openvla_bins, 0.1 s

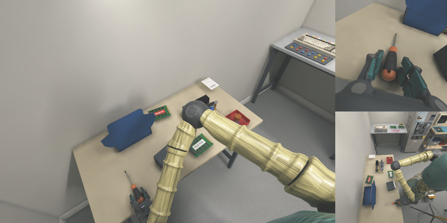R -148 433 881, -42 -13 90, 82 -49 31, 49. Base. Camera 970, -9 -63 -77

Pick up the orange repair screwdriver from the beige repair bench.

128 128 128 128 128 128 20 128 128 128
